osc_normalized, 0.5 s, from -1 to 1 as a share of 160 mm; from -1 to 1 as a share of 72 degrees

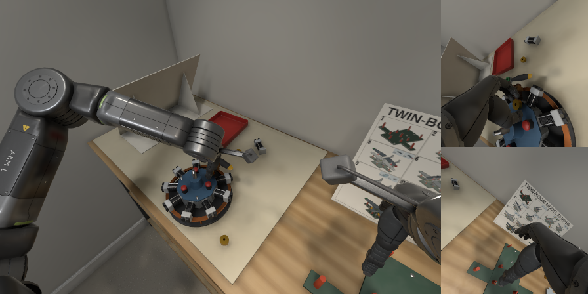R 527 -232 1074, 0 0 -100, 100 0 0, 96, tips 15 -12 123, 21 106 124, 4 106 125, -13 107 122, -28 104 102. L 529 157 937, -18 15 -97, -85 -53 8, 28, tips 14 -25 124, 24 -67 125, 6 -68 125, -10 -42 58, -22 -40 54. Base. Camera 282 -156 1398, 51 53 -68, 67 -74 -8

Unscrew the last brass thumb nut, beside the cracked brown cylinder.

[0.000, 0.002, 0.001, 0.000, 0.000, 0.000, -1.00, 0.000, 0.000, 0.000, 0.000, 0.000, 0.000, 0.000, 0.000, 0.000, 0.000, 0.000, 0.000, 0.000, 0.000, 0.000, -0.010, -0.003, 0.002, -0.007, 0.016, -0.776, 0.42, 0.007, -0.002, 0.006, 0.000, 0.000, 0.000, 0.000, 0.000, 0.000, 0.001, 0.004, 0.018, 0.005, 0.007, 0.026, 0.000, 0.000, 0.000]
